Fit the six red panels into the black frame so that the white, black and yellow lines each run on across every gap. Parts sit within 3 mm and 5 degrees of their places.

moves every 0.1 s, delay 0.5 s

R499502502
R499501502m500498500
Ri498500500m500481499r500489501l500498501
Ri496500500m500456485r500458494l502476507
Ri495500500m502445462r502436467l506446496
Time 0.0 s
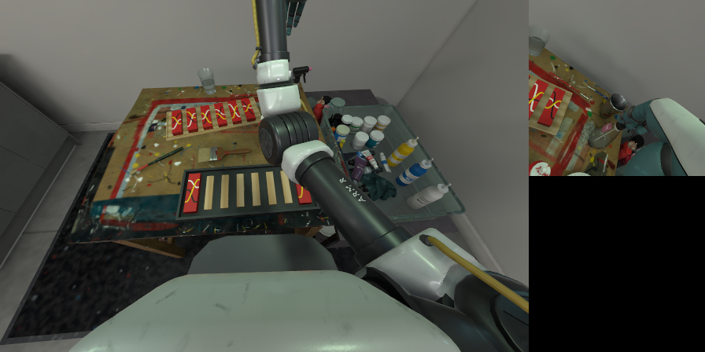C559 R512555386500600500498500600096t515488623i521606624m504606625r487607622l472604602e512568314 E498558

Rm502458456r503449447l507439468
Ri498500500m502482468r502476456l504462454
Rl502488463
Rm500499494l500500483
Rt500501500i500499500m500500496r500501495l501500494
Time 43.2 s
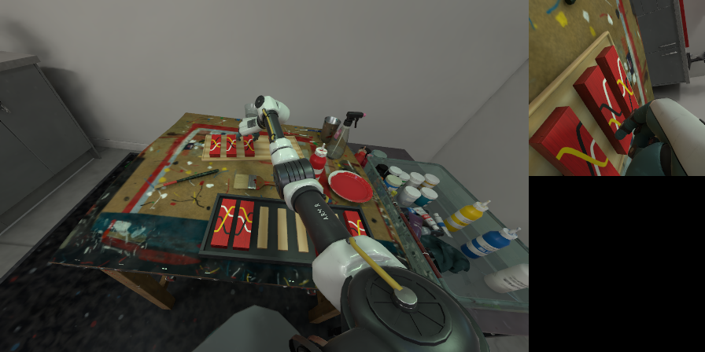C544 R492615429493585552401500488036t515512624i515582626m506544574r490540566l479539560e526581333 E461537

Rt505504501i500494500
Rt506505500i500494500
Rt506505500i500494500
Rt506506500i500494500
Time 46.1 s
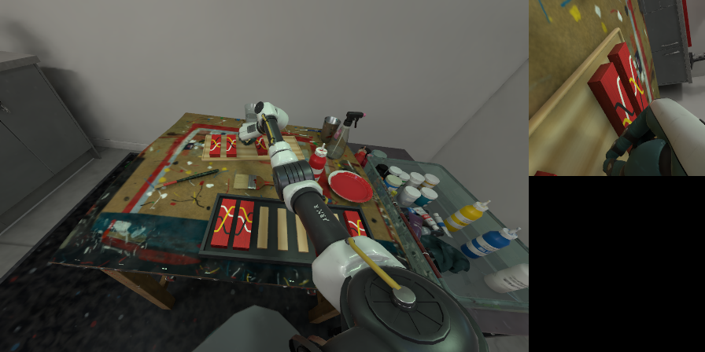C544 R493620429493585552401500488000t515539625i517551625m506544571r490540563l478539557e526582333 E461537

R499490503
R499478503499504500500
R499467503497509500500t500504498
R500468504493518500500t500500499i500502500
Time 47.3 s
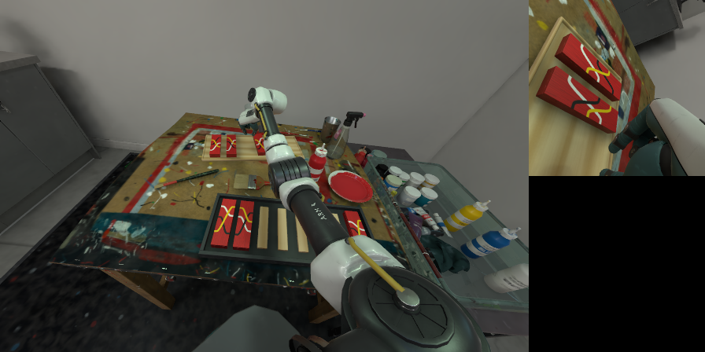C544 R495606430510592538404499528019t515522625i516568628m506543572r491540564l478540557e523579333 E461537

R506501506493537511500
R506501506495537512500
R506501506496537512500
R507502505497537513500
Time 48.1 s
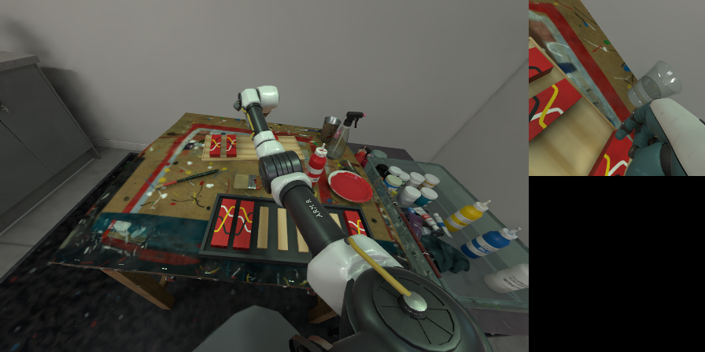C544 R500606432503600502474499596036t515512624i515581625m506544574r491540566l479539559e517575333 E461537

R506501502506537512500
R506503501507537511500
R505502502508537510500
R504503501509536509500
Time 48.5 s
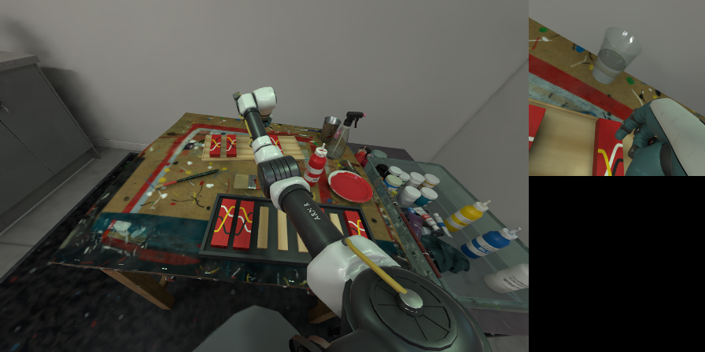C544 R503606433486599504524500597036t515512624i515581625m506544574r491540566l479539559e516578332 E461537

R503504501511536507500
R502507501511533506500
R502511502509528504500
R501512502507520503500
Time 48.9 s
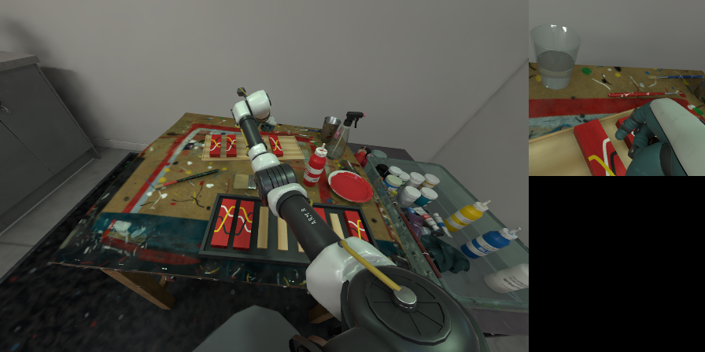C544 R506606434476595522568500573036t515512624i515581625m506544574r491540566l479539559e515583330 E461537

R500510502504513501500
R499507502502506500500
R498504503501502500500
hold
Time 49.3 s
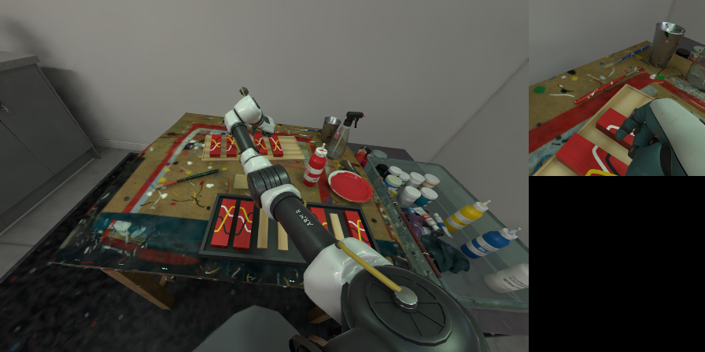C544 R508607435483588545594500535036t515512624i515581625m506544574r491540566l479539559e511583329 E461537

hold
hold
R497506502
R497512502499501500500
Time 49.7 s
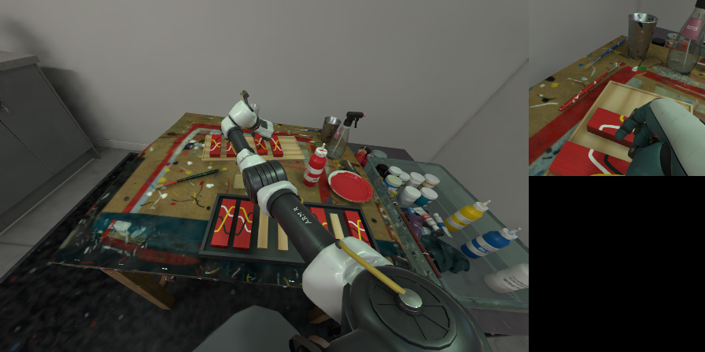C544 R509610435489585552598500520036t515512624i515581625m506544574r491540566l479539559e508580329 E461537

R497517502
R497518503
R497517503
R498515503t500505500i500495500
R498511503
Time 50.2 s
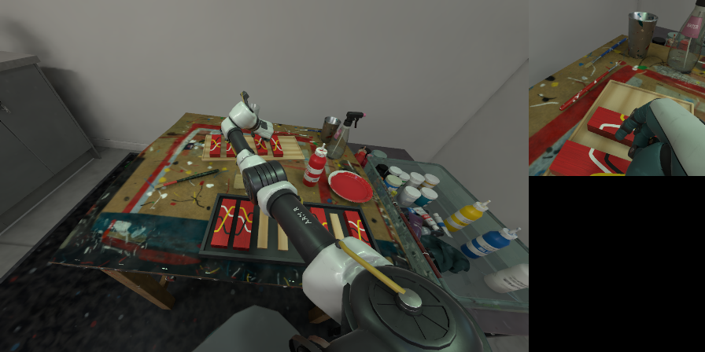C544 R509611435489585552598500519036t515512624i515581625m506544574r491540566l479539559e508580329 E461537

R498509503i500495500
Rt500504500i500495500
R498503503t500504500i500495500
Ri500495500
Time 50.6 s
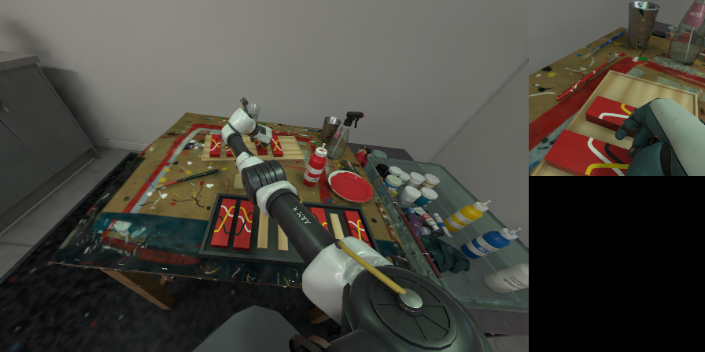C544 R508618435490585552598501519036t515512624i515581625m506544574r491540566l479539559e507580328 E461537

Ri501497500
Rt501510499i502490499m500500498r500501498l500500498
Rt501517497i502484497m500500497r500500497
Rt502518496i502483496m500500497l501500497
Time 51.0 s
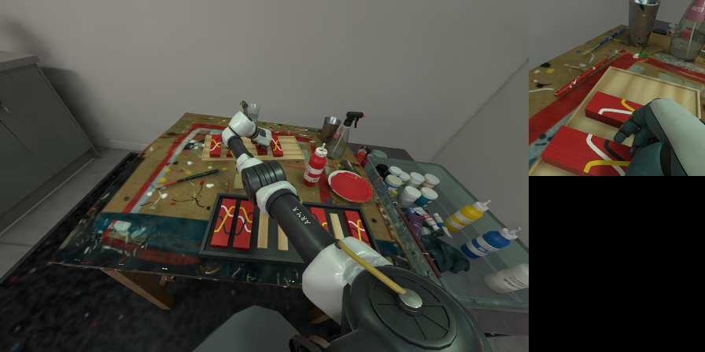C544 R509620435490585552598501519028t515517624i515575625m506544574r491540566l479539559e507580328 E461537

Rt502520496i502481495m500500497r499500497
Rm500500497r500500497l501500498
Rm500500497r500500497l500500498
Rm500500497r500500497l500500498
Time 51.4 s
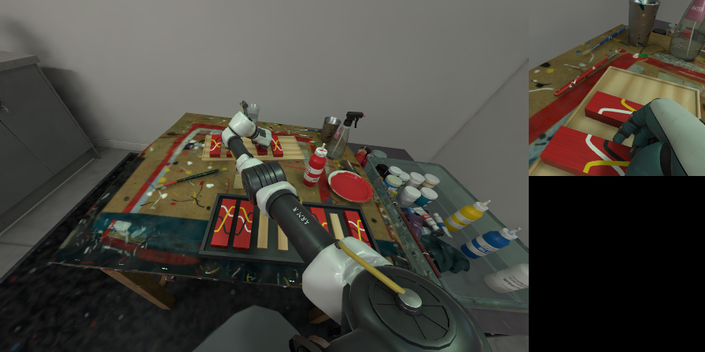C544 R509620434490585552598501519025t515518624i516573625m506544572r491540564l479539558e507580328 E461537

R497498503
R497493503m500500497r500501497l500501498
R497482503
R498468503m500500497l500501498
R499454503m500501498r499501498
R499446502
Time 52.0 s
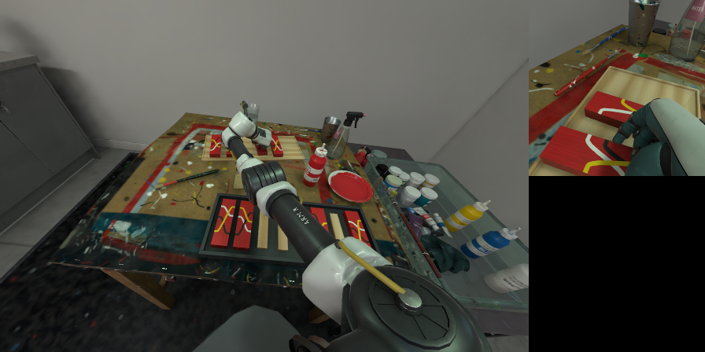C544 R509620434490585552598501519025t515519624i516573625m506544567r490540560l479539554e507581328 E461537

R499441500500499499500
R499439499500498499500m500501499r500502499l500501499
R500440498500497500500
R502440497500497500500
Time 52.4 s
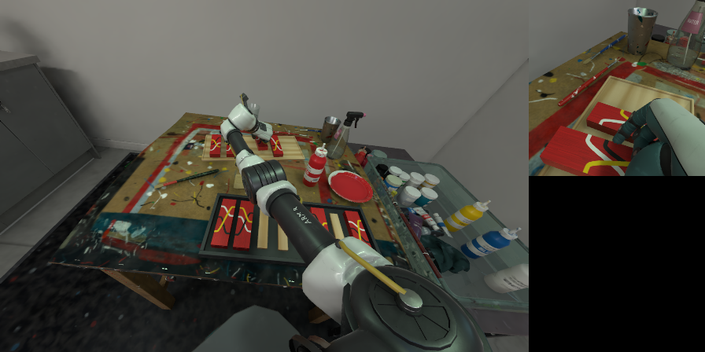C544 R508611434490585552598501519025t515519624i516573625m506544564r491541558l479541552e507580328 E461537

R504441495500495500500
R505441493500494500500
R509442489500491500500
R513444484500487499500
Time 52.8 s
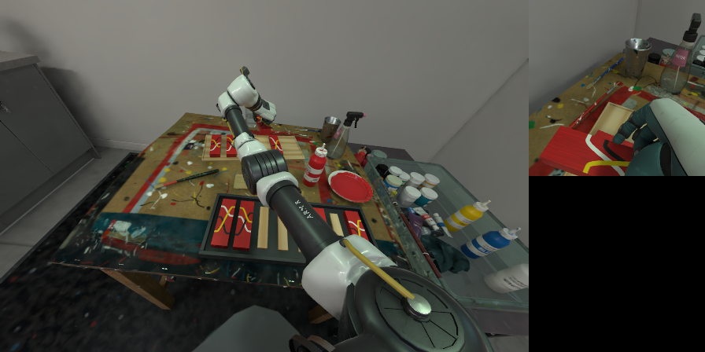C544 R509587434489585551598500521026t515519624i516573625m506545563r490542556l478541551e506573330 E461537

R517455480500484499500
R518470478500483500500
R516486480499484500500
R511494486499488500500
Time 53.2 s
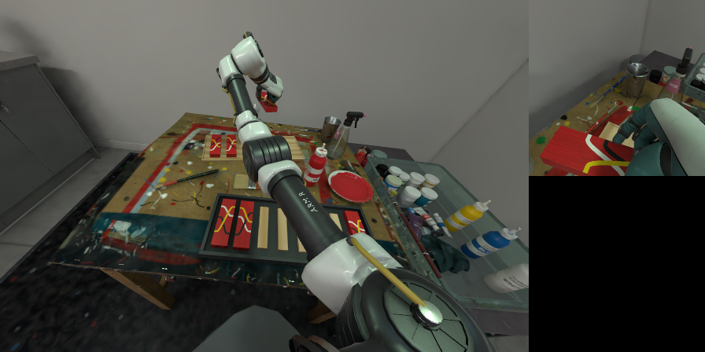C544 R511563431485585551596501528026t515519624i516573625m506545562r490543556l478542551e507564332 E461537

R506499492500493499500
hold
hold
hold
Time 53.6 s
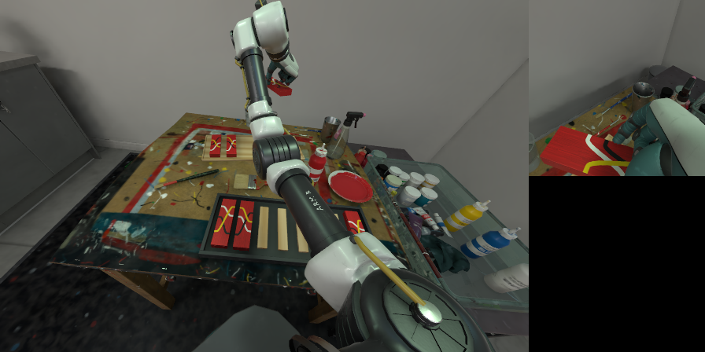C544 R518547422475585547588500547026t515519624i516573625m506545562r490543556l478542551e512564334 E461537

hold
hold
R498500500
hold
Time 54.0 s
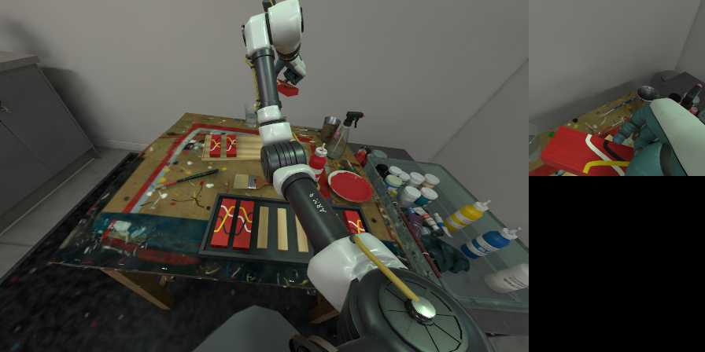C544 R520546419471585544584500555026t515519624i516573625m506545562r490543556l478542551e517568335 E461537

R498500500
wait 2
B500502497
B501507490
B502514479
B504521467
Rt503520496 B505528456
B506534447
